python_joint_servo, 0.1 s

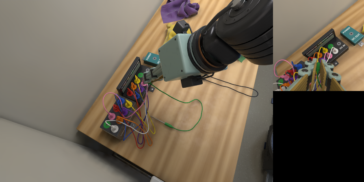R joints -23 46 98 -79 16 -35, 975 306 182, 59 -5 -81, -61 -68 -40, 10. Torso joints 183. Base. Camera 825 552 615, 34 -36 -87, -87 -47 -14
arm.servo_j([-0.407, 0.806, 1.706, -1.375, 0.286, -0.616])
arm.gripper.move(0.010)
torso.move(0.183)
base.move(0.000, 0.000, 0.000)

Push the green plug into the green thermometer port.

arm.servo_j([-0.384, 0.808, 1.661, -1.059, 0.275, -0.879])
arm.gripper.move(0.000)
